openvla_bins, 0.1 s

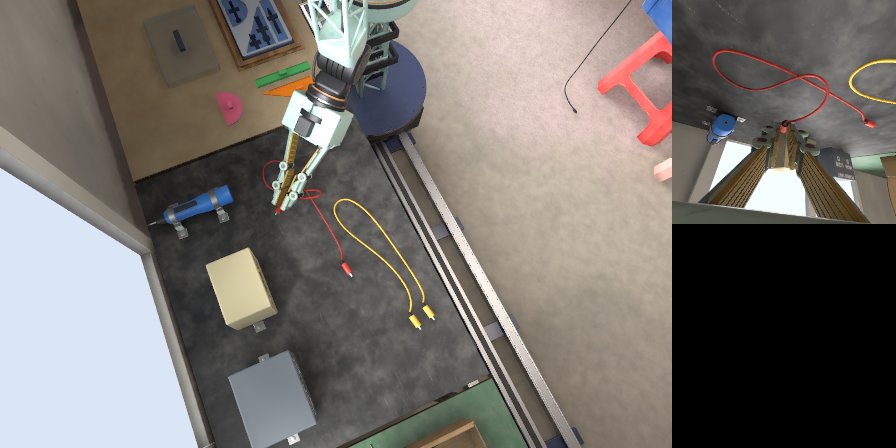R -120 -62 1047, -40 81 42, 82 52 -22, 13. Camera 1045, 0 -33 -94

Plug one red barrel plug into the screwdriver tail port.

119 116 134 128 136 153 0
